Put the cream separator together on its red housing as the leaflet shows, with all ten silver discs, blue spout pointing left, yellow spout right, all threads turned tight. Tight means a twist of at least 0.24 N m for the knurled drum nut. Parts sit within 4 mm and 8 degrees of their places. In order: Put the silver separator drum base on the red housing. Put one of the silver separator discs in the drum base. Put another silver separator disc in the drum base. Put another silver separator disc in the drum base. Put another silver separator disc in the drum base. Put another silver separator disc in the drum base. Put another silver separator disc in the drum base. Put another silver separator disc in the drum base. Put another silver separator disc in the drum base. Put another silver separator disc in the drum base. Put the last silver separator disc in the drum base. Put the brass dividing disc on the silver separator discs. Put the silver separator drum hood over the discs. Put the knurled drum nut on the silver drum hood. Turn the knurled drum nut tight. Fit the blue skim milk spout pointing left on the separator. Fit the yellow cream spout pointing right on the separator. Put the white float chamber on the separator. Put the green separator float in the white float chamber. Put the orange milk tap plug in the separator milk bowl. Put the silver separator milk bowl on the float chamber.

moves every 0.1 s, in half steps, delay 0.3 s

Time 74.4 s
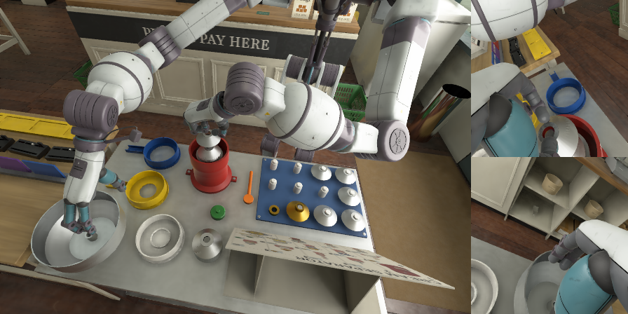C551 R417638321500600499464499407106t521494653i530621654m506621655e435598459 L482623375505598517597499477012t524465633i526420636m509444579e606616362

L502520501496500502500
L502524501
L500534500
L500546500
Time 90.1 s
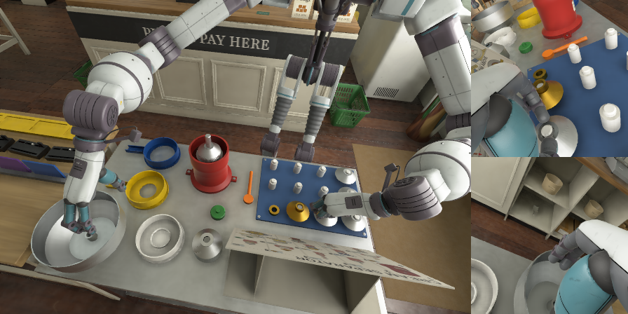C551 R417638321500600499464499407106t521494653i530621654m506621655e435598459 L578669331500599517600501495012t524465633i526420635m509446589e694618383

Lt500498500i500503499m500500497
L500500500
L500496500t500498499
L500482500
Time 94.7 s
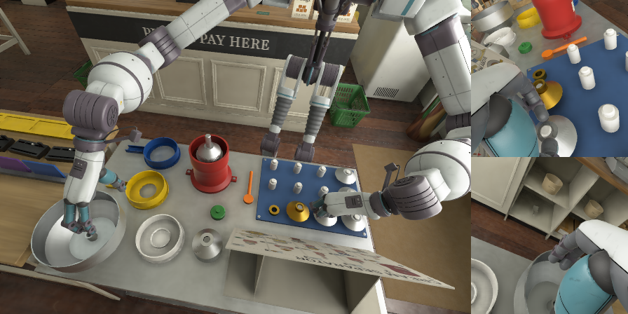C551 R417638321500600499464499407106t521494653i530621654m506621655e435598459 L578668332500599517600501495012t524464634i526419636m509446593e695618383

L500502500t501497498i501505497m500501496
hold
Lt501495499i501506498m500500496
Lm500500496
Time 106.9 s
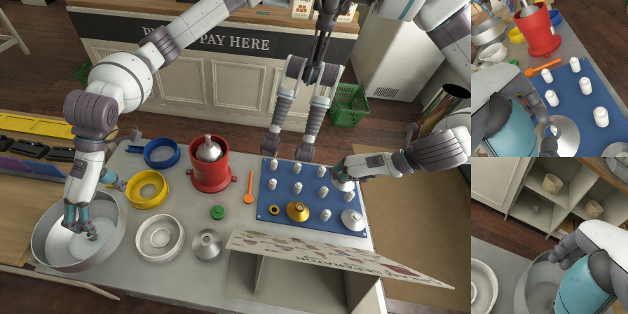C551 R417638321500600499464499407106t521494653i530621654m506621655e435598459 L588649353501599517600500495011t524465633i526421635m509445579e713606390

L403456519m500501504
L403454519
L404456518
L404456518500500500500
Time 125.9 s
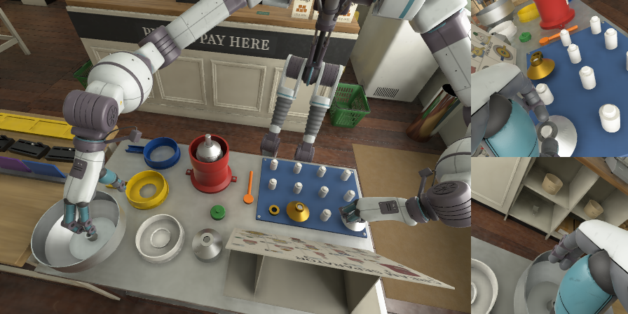C551 R417638321500600499464499407106t521494653i530621654m506621655e435598459 L600668328500599517600501495012t524465634i526419636m509446593e708611389

Lt500498498i500503498m500501496
Lt501496499i501505499
Lt501495498i501505498m500500496
Li501506498m500500496
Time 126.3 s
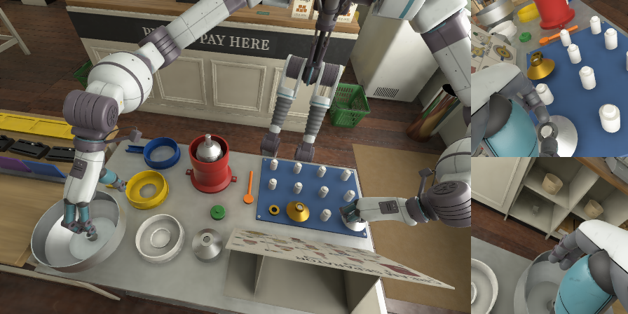C551 R417638321500600499464499407106t521494653i530621654m506621655e435598459 L600669328500599517600501495012t524465633i526420635m509446591e708611389

Lt501494498m500500496
Lm500500496
L500498500m500500496
L500490500
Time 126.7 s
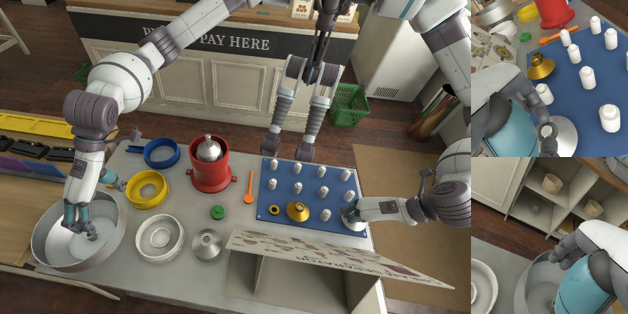C551 R417638321500600499464499407106t521494653i530621654m506621655e435598459 L600669328500599517600501495011t524465633i526420636m509446585e708611389

L501472498m500499497
L497454500
L484442506
L465440514m500499498
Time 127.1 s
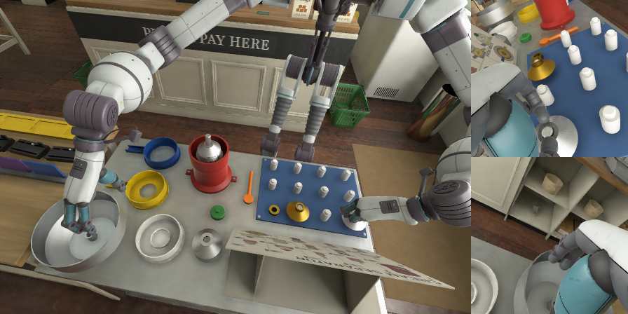C551 R417638321500600499464499407106t521494653i530621654m506621655e435598459 L601666328500599517600501495011t524465633i526421635m509446581e709610389

L439442523501500498500
L420448529
L408452533
L407454534
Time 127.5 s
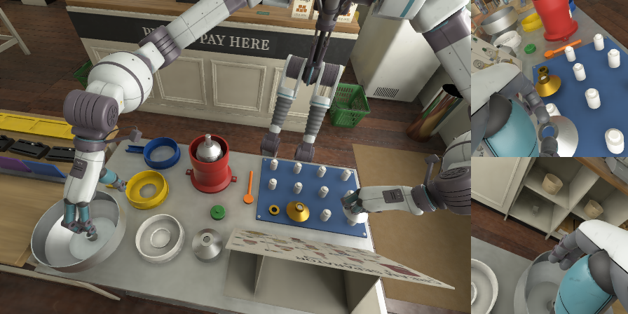C551 R417638321500600499464499407106t521494653i530621654m506621655e435598459 L593653330500599517600501495012t524465633i526421635m509444578e707609385

L408456535
L408456535
L406456536
L406456536
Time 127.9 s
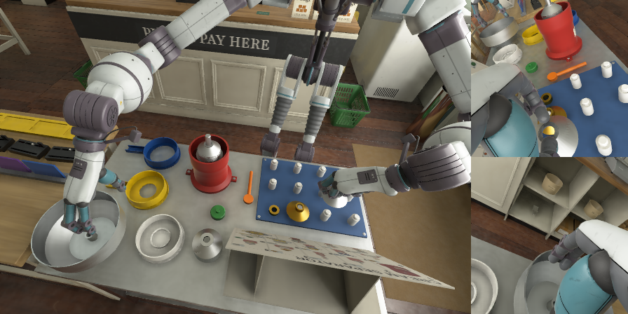C551 R417638321500600499464499407106t521494653i530621654m506621655e435598459 L574643338501599517600500495012t524465633i526421635m509444578e695613378

L406456536
L407456534
L408456535
L408456535
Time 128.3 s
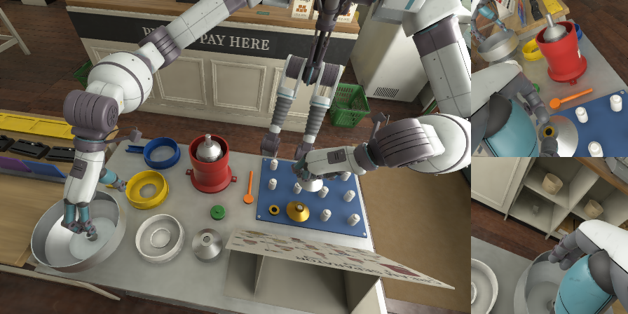C551 R417638321500600499464499407106t521494653i530621654m506621655e435598459 L554634346501599517600500495012t524465633i526421635m509444578e678617371

L407454534500500500500
L406456536
L406458536
L406462536
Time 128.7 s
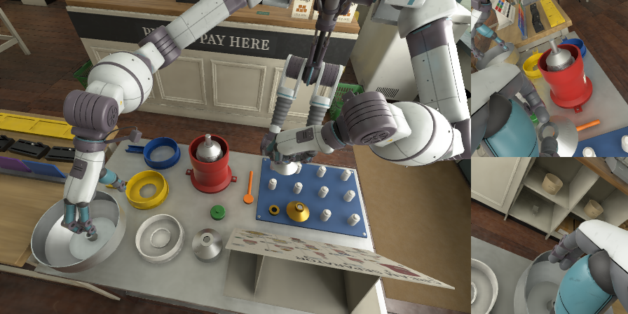C551 R417638321500600499464499407106t521494653i530621654m506621655e435598459 L531623355501598517600500495012t524465633i526421635m509444578e659618364

L403468536
L402474538
L402482538500500500500
L401490540
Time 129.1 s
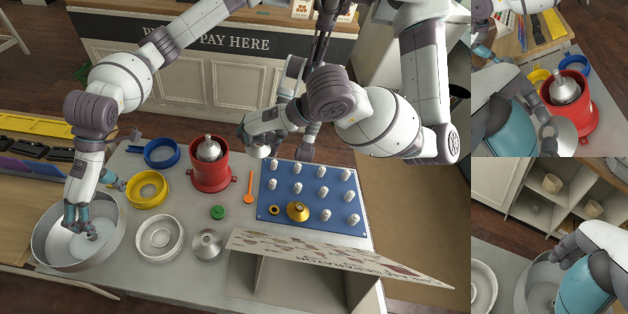C551 R417638321500600499464499407106t521494653i530621654m506621655e435598459 L511616363502598518600499495012t524465633i526421635m509444578e637617359

L400500537
L406510536
L430526526
L457536516
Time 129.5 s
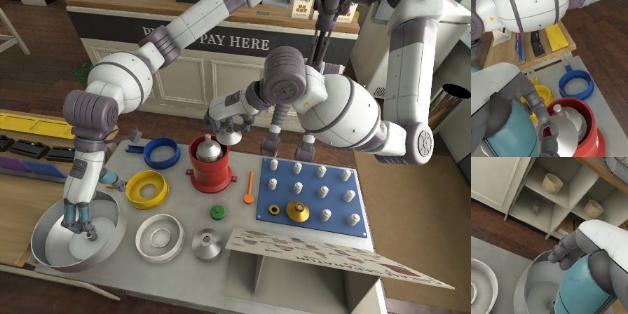C551 R417638321500600499464499407106t521494653i530621654m506621655e435598459 L490614371503598518600498494012t524465633i526421635m509444578e616615359

L484540506
L497534500
L503522500
L500510500
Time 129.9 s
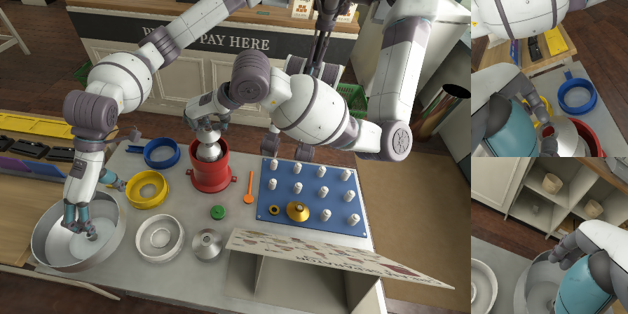C551 R417638321500600499464499407106t521494653i530621654m506621655e435598459 L481621375502598518600499494012t524465633i526421635m509444578e608616362

hold
hold
L502506501497500500500
L503514500494500501500
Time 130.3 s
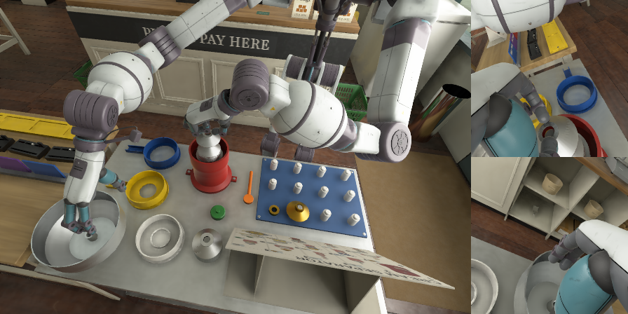C551 R417638321500600499464499407106t521494653i530621654m506621655e435598459 L481623375502598518600499494012t524465633i526421635m509444578e609618363

L502518501
L500520500
L500528500
L501536498
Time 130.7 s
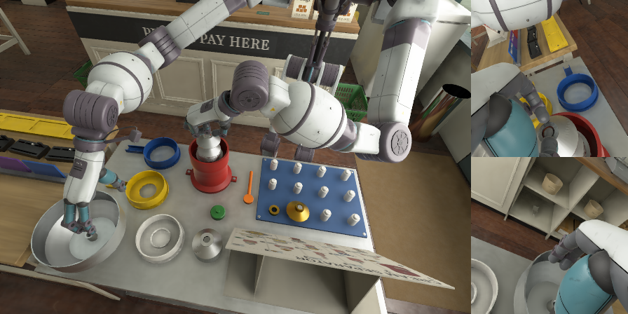C551 R417638321500600499464499407106t521494653i530621654m506621655e435598459 L482626375501599515600500494012t524465633i526421635m509444578e610619364

L501532498
L500522500
L500510500
hold
